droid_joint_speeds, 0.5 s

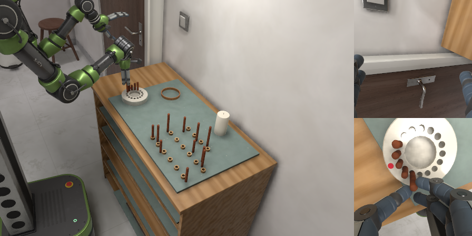R joints -31 22 84 27 -79 133, 536 105 968, 1 -5 -100, -19 -98 4, 2, tips 0 -10 146, 12 12 147, -12 7 146. L joints 12 2 132 0 -106 0, 576 327 1161, 91 19 -38, -37 -8 -93, 126, tips 0 75 145, 12 -74 147, -12 -74 147. Torso joints 731. Base. Camera 229 -1209 1825, 33 70 -63, 92 -37 6

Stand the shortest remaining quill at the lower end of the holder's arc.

[0.00, 0.00, -0.03, 0.00, 0.03, -0.02, 1.00, 0.000, 0.000, 0.000, 0.000, 0.000, 0.000, 0.000, 0.000, 0.000, 0.00, 0.00, 0.00, 0.00, 0.00, 0.00, 0.00, 0.000, 0.000, 0.000, 0.000, 0.000, 0.000, 0.000, 0.000, 0.000, 0.000, 0.000, 0.000, 0.000]
